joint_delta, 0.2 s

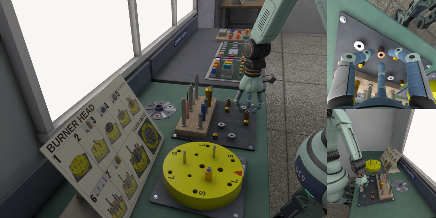R joints 64 20 132 16 26 -143, 142 -322 908, 0 0 -100, 42 91 0, 36, tips 0 -27 147, 23 13 147, -23 13 147. Torso joints 282. Base. Camera 542 529 1448, -5 -86 -51, -99 9 -5

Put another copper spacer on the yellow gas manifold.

R497523503517474484501t500499499i500501499m500501499 B500500500
